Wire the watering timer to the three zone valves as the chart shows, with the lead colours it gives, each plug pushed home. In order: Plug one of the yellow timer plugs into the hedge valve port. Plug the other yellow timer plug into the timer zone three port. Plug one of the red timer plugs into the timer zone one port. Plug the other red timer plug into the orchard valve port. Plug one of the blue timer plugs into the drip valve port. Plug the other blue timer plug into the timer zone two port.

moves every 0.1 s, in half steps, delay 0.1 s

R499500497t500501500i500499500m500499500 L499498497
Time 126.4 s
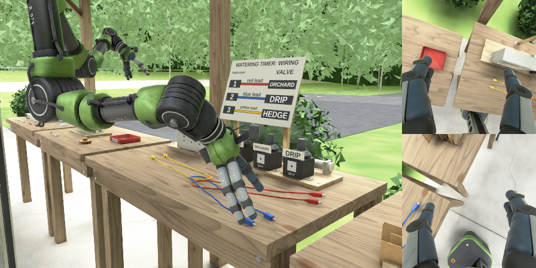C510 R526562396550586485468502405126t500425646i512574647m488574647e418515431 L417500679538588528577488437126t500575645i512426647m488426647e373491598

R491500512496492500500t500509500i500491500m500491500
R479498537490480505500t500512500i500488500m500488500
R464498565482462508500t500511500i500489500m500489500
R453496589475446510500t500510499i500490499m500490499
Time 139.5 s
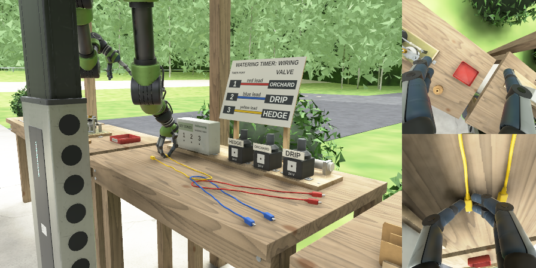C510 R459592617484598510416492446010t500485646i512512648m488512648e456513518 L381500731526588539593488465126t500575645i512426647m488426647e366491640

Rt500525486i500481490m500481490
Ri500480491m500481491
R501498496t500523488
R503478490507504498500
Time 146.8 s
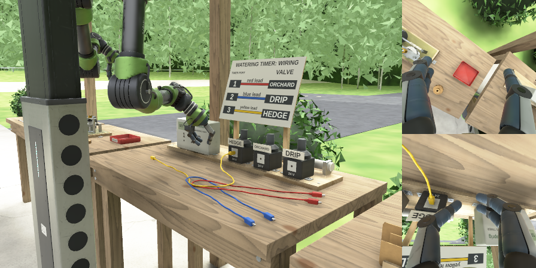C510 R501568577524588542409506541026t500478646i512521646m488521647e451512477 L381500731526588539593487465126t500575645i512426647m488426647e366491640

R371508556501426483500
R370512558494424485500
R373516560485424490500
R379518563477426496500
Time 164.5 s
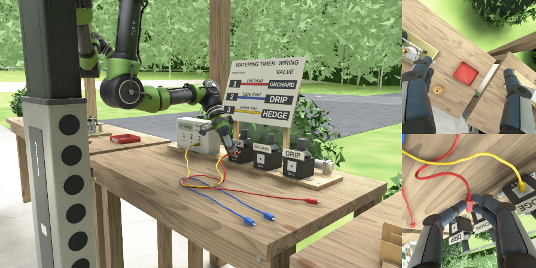C510 R527571539537591520489483598007t500488644i512513646m488513646e442513486 L381500731526588539593488465126t500575645i512426647m488426647e366491640

R392494628511462509500
R392496628508462509500
R393498633507462511500
R394500635504462511500
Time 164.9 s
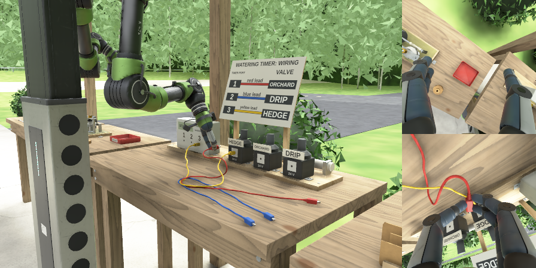C510 R510570560529591530470478593007t500488644i512513646m488513646e447513482 L381500731526588539593488465126t500575645i512426647m488426647e366491640

R395502639501464511500
R397502641497464510500
R399504642492466509500
R400506646489468509500
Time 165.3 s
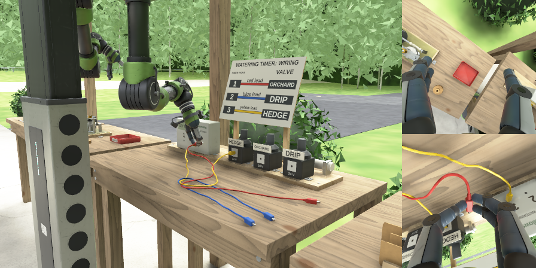C510 R494570582519592534454477586007t500488644i512513646m488513646e455515491 L382500731526588539593488465126t500575645i512426647m488426647e366491640

R405508647485470508500
R407508647484472507500
R417510645483474504500
R425514641482478503500
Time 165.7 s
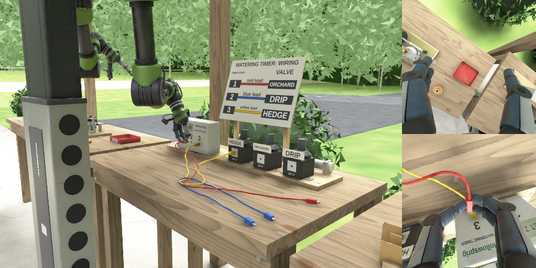C510 R479572605510595529442482579007t500488644i512513646m488513646e458514513 L381500731526588539593488465126t500575645i512426647m488426647e366491640

R442518631483482501500
R456518617484486500500
R475518594489490501500
R490516570492494501500
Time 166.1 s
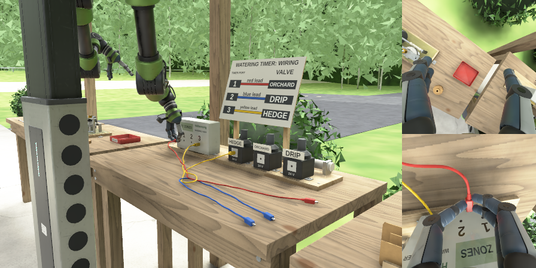C510 R470575626507598520434489575007t500488644i512513646m488513646e456506539 L381500731526588539593488465126t500575645i512426647m488426647e366491640

R501514545
R508512528
R507508514
R506504505t500517492i500485493m500484493
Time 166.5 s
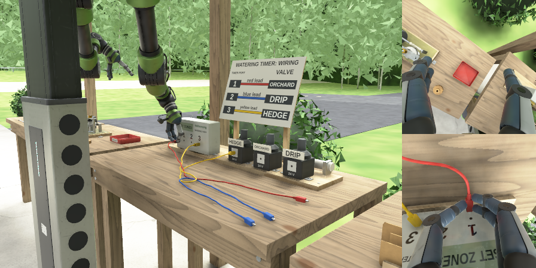C510 R470578634507598517433492574007t500488644i512513646m488512646e456498553 L381500731526588539593488465126t500575645i512426647m488426647e367491639

Rt500515494i500486494m500486494
hold
hold
hold
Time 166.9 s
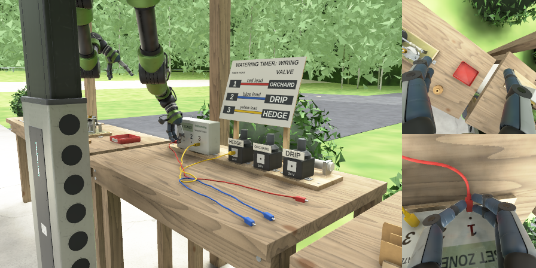C510 R470579635507598518433491574008t500488645i512513646m488512646e456497555 L381500731526588539593488465126t500575645i512426647m488426647e366491639

hold
hold
R501496496
hold
R501496496
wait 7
R504498501501498498500
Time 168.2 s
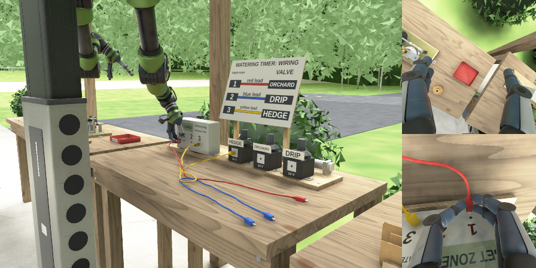C510 R471578635507598518433491574008t500487645i512513646m488512646e456497554 L381500731526588539593488465126t500575645i512426647m488426647e366491640

R509498508501496498500
R512498510
R515496510
R515498510500498500500
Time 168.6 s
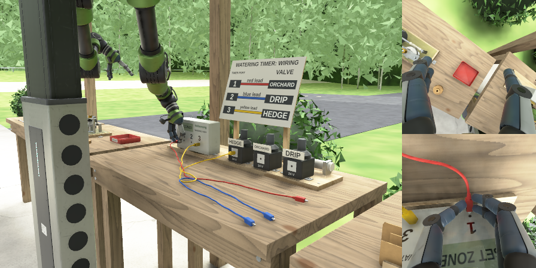C510 R472578636507598518432491572008t500487645i512513646m488512646e456496556 L381500731526588539593488465126t500575645i512426647m488426647e366491640

R515496510
R516498509
R518498510
R519498511t500518492i500484493m500484493
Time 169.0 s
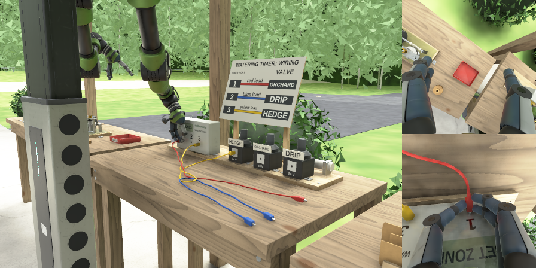C510 R474578638506598518431492572008t500487645i512513646m488512646e457494558 L381500731526588539593488465126t500575645i512426647m488426647e366491640

R520498514t500521490i500482492m500482492
R518498513t500523488i500480491m500480491
R515498510
R504498501
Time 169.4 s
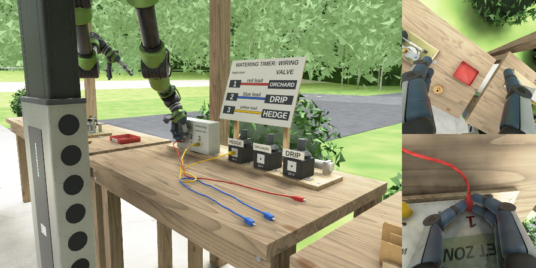C510 R475578639506598517431492572008t500488645i512513646m488512646e458492561 L381500731526588539593487465126t500575645i512426647m488426647e366491640

R497498495i500480490
hold
R498498493
hold
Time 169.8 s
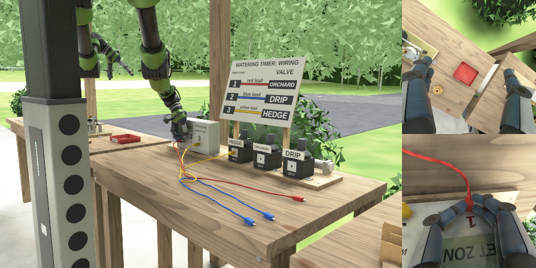C510 R475578639506598518431491572007t500488644i512513646m488512646e458492560 L382500731526588539593488465126t500575645i512426647m488426647e367491640

hold
hold
Rt500520491i500482492m500482492
Rt500513495i500488495m500488495
Rt500504499i500496499m500496499
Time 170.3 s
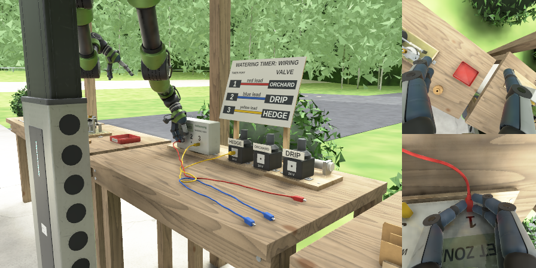C510 R475578639507598518431491572008t500488645i512513646m488512646e458493559 L381500731526588539593488465126t500575645i512426647m488426647e367491640

R500498497t500499500i500501500m500501500
Rt500498500i500502500m500502500
Rt500497500i500503500m500503500
Rt500496500i500504500m500504500
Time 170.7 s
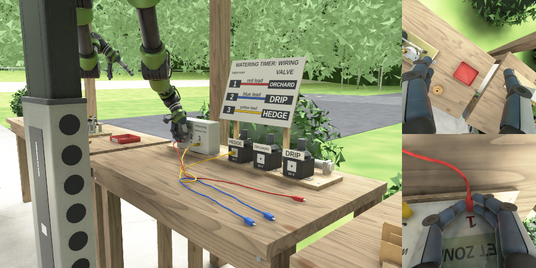C510 R475578639507598518431492572012t500486645i512515646m488515647e458493559 L381500731526588539593488465126t500575645i512426647m488426647e366491640

Rt500493500i500506500m500506500
Ri500504500
hold
hold
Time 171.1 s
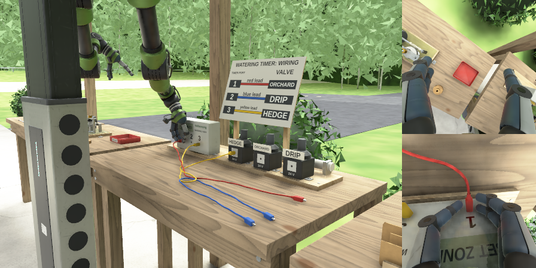C510 R475578639507598518431492572024t500479645i512520646m488520647e458493560 L381500731526588539593488465126t500575645i512426647m488426647e366491639

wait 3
R500498494
R496494492
R494484479
R493474465503500500500
R502466439507504501500
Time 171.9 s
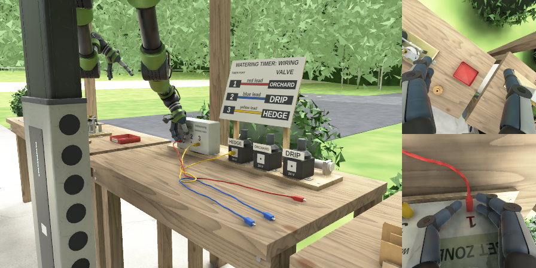C510 R475578638507598518431491572025t500478645i512520646m488521647e457494558 L381500731526588539593488465126t500575645i512426647m488426647e366491640

R517464415513510500500
R535466391520514501500
R549468374527520499500
R562474361530524499500
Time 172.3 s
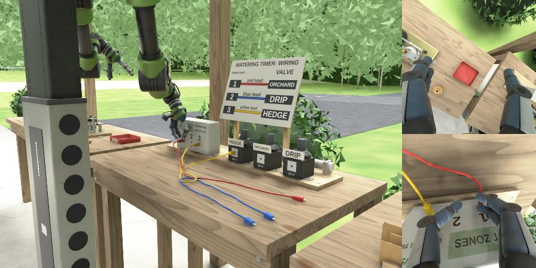C510 R476572628507597523434487574025t500478645i512520646m488521647e458505541 L381500731526588539593487465126t500575645i512426647m488426647e366491640

R570480355531528497500
R578486351529534496500
R582488350528538495500
R586492348526540493500
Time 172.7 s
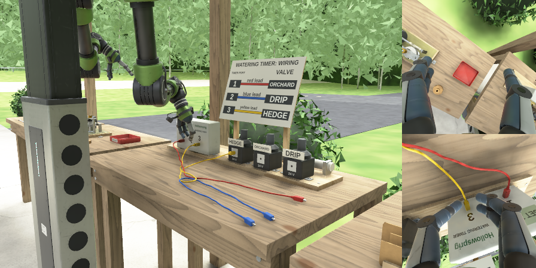C510 R487569606512592537445475579025t500478645i512520646m488521647e459514513 L382500731526588539593487465126t500575645i512426647m488426647e366491640

R588494349522542492500
R589498350516544493500
R590498353512548495500
R591500355508550494500
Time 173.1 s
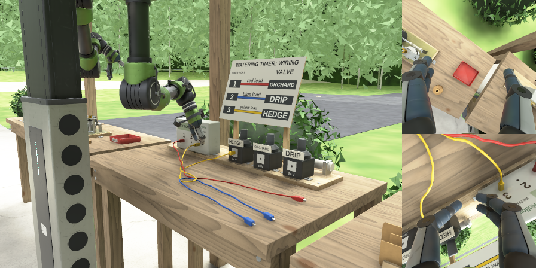C510 R501568583524586545462466586025t500478645i512520646m488521647e454515491 L381500731526588539593487465126t500575645i512426647m488426647e366491640

R590502356502550494500
R591506357500550494500
R592506360495550496500
R593508361494552498500
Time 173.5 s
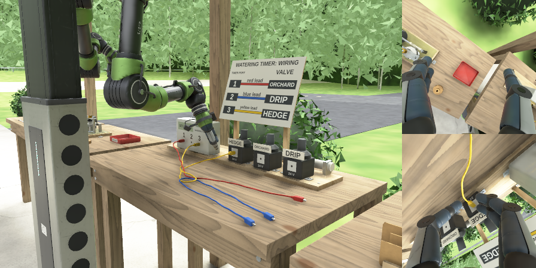C510 R516568561537584539485463592025t500478645i512520646m488521647e446513482 L381500731526588539593487465126t500575645i512426647m488426647e366491640

R593508361493552499500
R596510361492550504500
R598512363489548507500
R598514363488548511500
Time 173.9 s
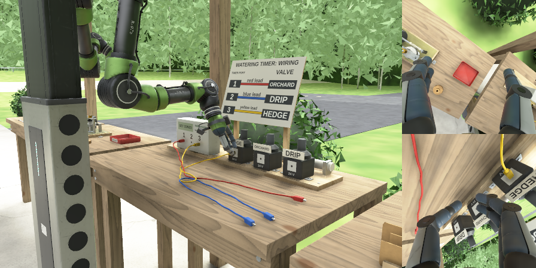C510 R531569539546585526511466593025t500478645i512520646m488521647e441513486 L381500731526588539593487465126t500575645i512426647m488426647e366491640

R600514362487546515500
R600516362489546519500
R603518362489542525500
R603520362490540528500
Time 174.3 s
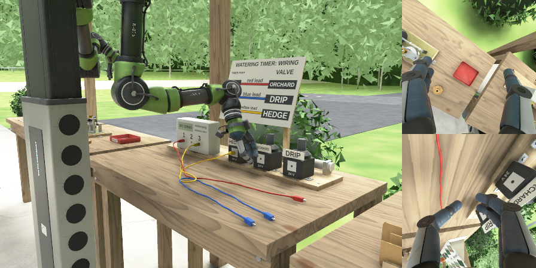C510 R546572518544589509536473589025t500478645i512520646m488521647e448515495 L381500731526588539593487465126t500575645i512426647m488426647e366491640

R603522362493536530500
R598524368495532530500
R590526377497528529500
R575526399499522523500
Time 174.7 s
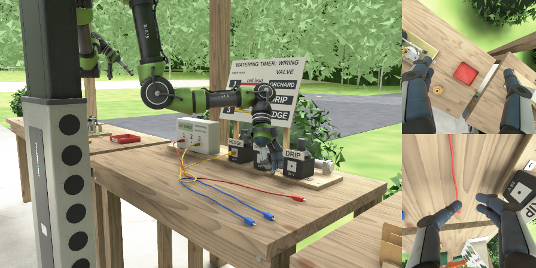C510 R562576496531595499557483581025t500478645i512520646m488521647e469514500 L382500731526588539593488465126t500575645i512426647m488426647e366491640

R558524418499516517500
R541522443
R525520464
R512516479
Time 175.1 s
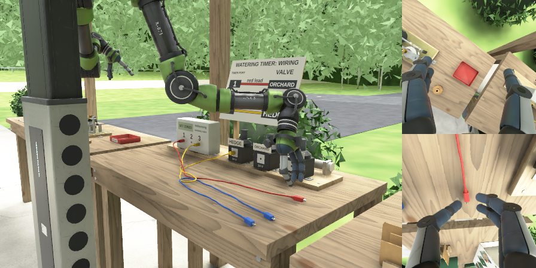C510 R572580482520598496566490575025t500478645i512520646m488521647e487510498 L382500731526588539593488465126t500575645i512426647m488426647e366491640

R506510490
hold
R503502497500500500500
hold
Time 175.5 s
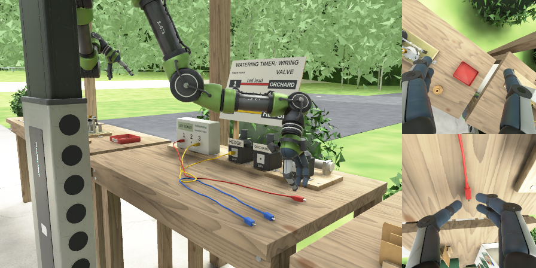C510 R574582480519598495566491574025t500478645i512520646m488521647e490509498 L382500731526588539593488465126t500575645i512426647m488426647e366491640

hold
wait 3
R497500500
hold
hold
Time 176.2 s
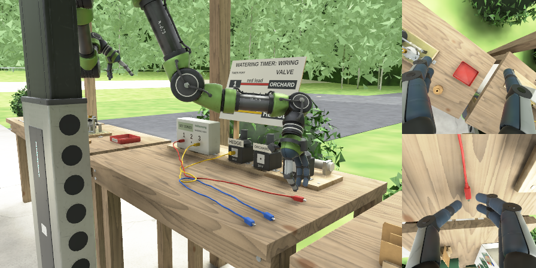C510 R574583480519598495566491574025t500478645i512520646m488521647e491509498 L382500731526588539593488465126t500575645i512426647m488426647e366491640

hold
hold
R496520502500498500500
R496540505500496500500
R496550505
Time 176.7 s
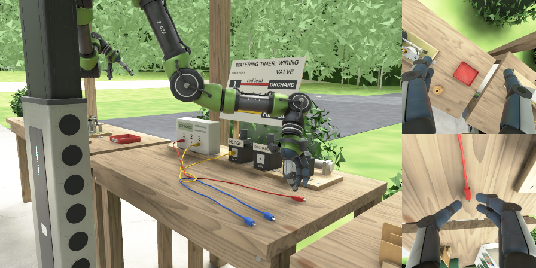C510 R574583480519598495566491574025t500478645i512520646m488521647e490509498 L382500731526588539593488465126t500575645i512426647m488426647e366491640

R497548503t500503500i500497500m500496500
R497536500t500504500i500496500m500495500
R498524499t500504500m500495500
Rt500504500i500496500m500495500
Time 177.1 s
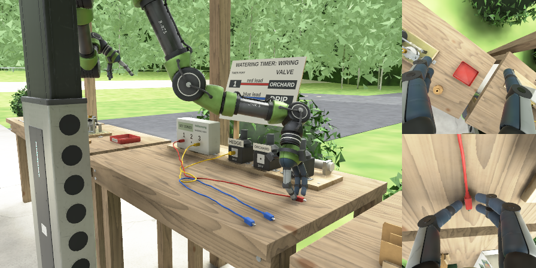C510 R573591481519598495565491575021t500480645i512519646m488519647e492508498 L382500731526588539593488465126t500575645i512426647m488426647e366491640

Rt500504500i500496500m500495500
R498504499502500501500i500496500m500495500
Rt500504501i500496501m500495500
Rt500499501i500496501m500499500
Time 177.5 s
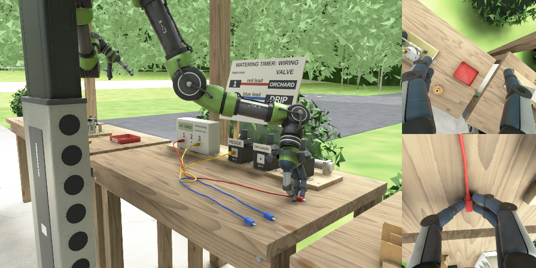C510 R573592481519598495565491575013t500484645i512514646m488514647e493508498 L381500731526588539593487465126t500575645i512426647m488426647e366491640

Rt500499500i500495500
Rt500505498i500496498m500495498
Rt500515494i500490495m500487495
Rt500525488i500484492m500481491
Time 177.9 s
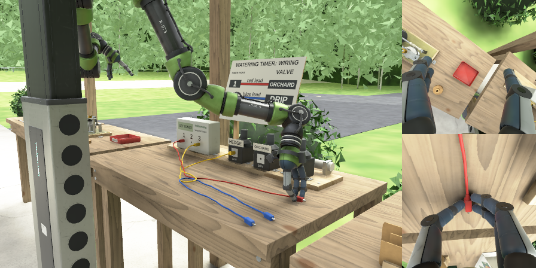C510 R573592481518598495565491575010t500484645i512511647m488512647e493508498 L381500731526588539593488465126t500575645i512426647m488426647e366491640

Rt500526487i500482491m500480491
Rt500524487i500482491m500480490
R498498499t500523488
R496480502500496494500i500482491
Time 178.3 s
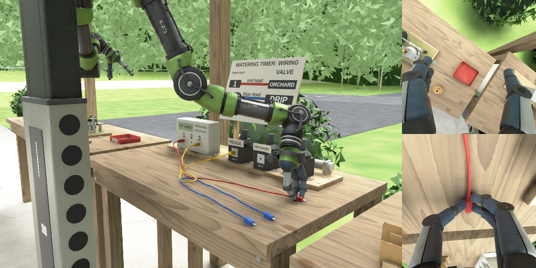C510 R573592481518598496565491575006t500487644i512511646m488511646e493508498 L381500731526588539593488465126t500575645i512426647m488426647e366491640

R491460508498490487500
R481440523495480475500t500518492i500486494m500484493
R466434540490468463500t500516493i500488495m500486494
R451436558486454454500t500517492i500486494m500485493
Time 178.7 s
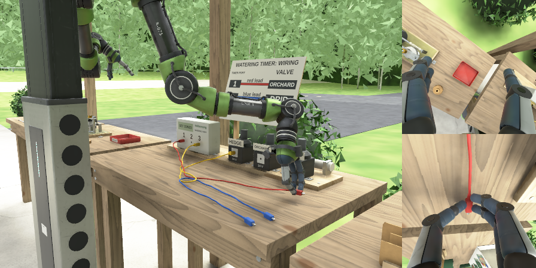C510 R572586483526596495559488580007t500487644i512511646m488511646e486511499 L382500731526588539593488465126t500575645i512426647m488426647e366491640

R441442573480444452500t500520490i500484493m500483492
R436452585476434457500t500522489i500482492m500481491
R435462592474426465500t500523487i500482491m500480490
R436472598471422478500
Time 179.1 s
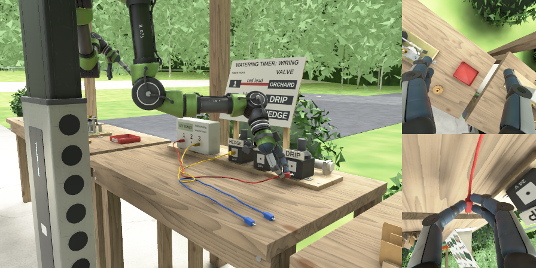C510 R564577495550587497529486595006t500487644i512511646m488511646e460515499 L381500731526588539593488465126t500575645i512426647m488426647e366491640

R437480599471420488500t500523488
R441488602472418500500
R445492603474418512500
R452498603478420526500
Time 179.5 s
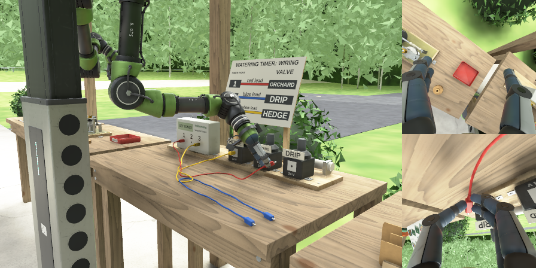C510 R554574511553584507486501599006t500488644i512511646m488511646e444514494 L381500731526588539593488465126t500575645i512426647m488426647e366491640

R459502601483426538500
R470506598490434546500
R481510591494442550500
R490514580497454547500
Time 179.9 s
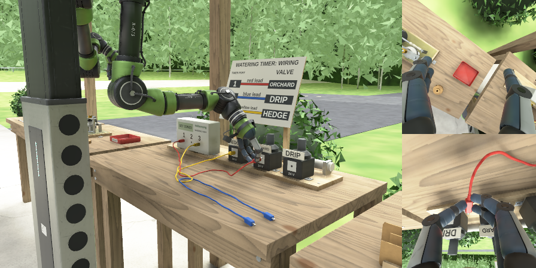C510 R547575528531594515448503586006t500488644i512511646m488511646e445514492 L381500731526588539593488465126t500575645i512426647m488426647e366491640

R500514568498464540500
R507514553498478527500
R512512539500488516500
R510508522t500517492i500486494m500484493
